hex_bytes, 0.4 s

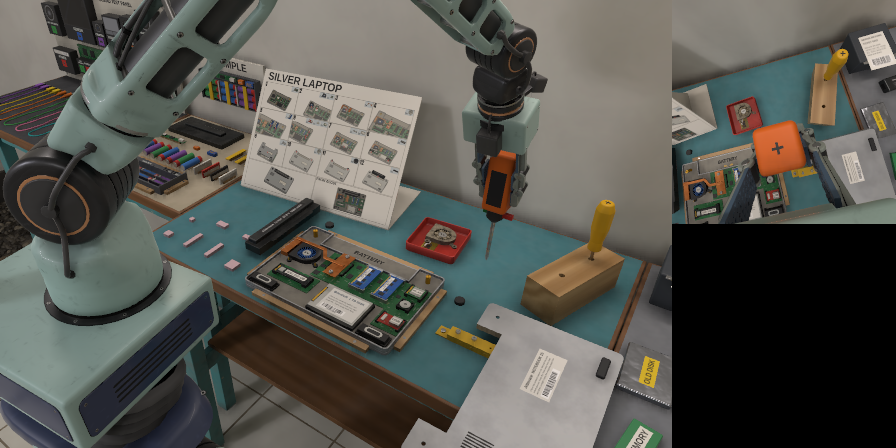R 269 471 786, 21 93 28, 81 -1 -58, 41. Base. Camera 709, -1 56 83, 100 2 0

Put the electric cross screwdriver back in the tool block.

97CB4D87476B800969C55800800800
